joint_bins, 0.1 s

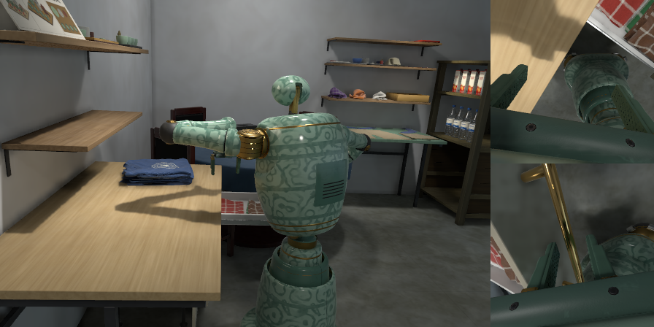R joints 46 80 -92 116 55 -15 -92, 339 -305 639, 30 45 -84, -46 -70 -54, 36. L joints 109 48 -91 139 129 -109 111, 362 166 909, 1 0 -100, -25 -97 -1, 110. Torso joints 219. Base. Camera -1005 1105 1397, 77 -59 -26, -60 -80 5

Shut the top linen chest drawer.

127 126 129 126 126 128 130 84 128 128 128 128 128 128 128 255 128 128 128 128
